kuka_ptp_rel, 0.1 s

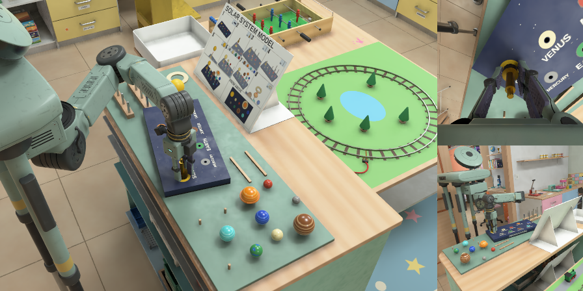R joints -39 93 74 137 76 98 158, 500 -157 60, 0 0 -100, 98 21 0, 28. Torso joints 579. Base. Camera -17 -914 1029, 48 55 -69, 75 -66 0

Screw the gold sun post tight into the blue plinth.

PTP_REL {A1 0.17, A2 -0.01, A3 0.17, A4 0.04, A5 0.10, A6 -0.10, A7 0.16}
GRIP(0.0)
